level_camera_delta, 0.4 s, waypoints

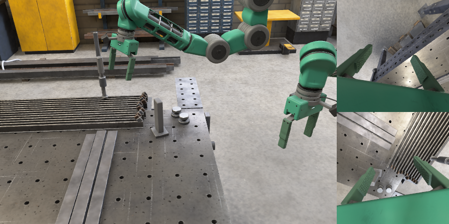R -205 484 1153, -24 97 -9, -69 -11 72, 104. L 361 542 762, -5 100 1, -85 -3 -53, 104. Base. Camera 1636, -1 50 86, 100 3 0

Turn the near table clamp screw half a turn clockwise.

R416486616513450495500 L500500500500500500500 B500500500
